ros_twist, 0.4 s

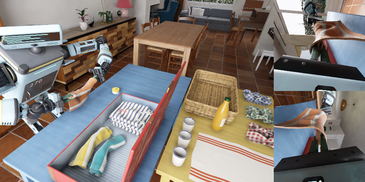R 472 -85 150, 18 98 -11, -14 14 98, 9. L 473 113 150, 19 -98 -10, 15 13 -98, 9. Base. Camera 1163 -676 740, -35 77 -54, 90 43 4

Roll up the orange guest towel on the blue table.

right_twist: {linear: {x: -0.031, y: 0.003, z: -0.005}, angular: {x: 0.20, y: 0.41, z: -0.35}}
right_gripper: {position: 0.004}
left_twist: {linear: {x: -0.032, y: -0.001, z: -0.005}, angular: {x: -0.19, y: 0.41, z: 0.36}}
left_gripper: {position: 0.005}
cmd_vel: {linear: {x: 0.000, y: 0.000}, angular: {z: 0.000}}
